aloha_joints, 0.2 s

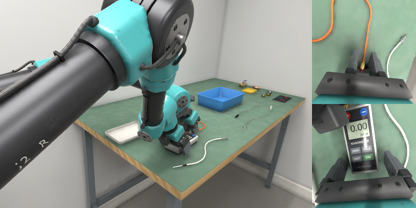R joints -15 58 99 -97 23 99, 754 -6 27, 49 2 -87, 5 -100 0, 94. L joints -6 75 43 154 -35 24, 900 21 27, 52 -10 -85, 5 -99 15, 28. Camera 181 -432 443, 69 64 -34, 69 -72 5
[-0.112, 1.304, 0.747, 2.683, -0.607, 0.426, 0.29, -0.261, 1.015, 1.725, -1.701, 0.408, 1.731, 1.00]

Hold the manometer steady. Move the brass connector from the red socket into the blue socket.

[-0.112, 1.304, 0.747, 2.682, -0.606, 0.426, 0.29, -0.261, 1.015, 1.726, -1.703, 0.408, 1.732, 1.00]
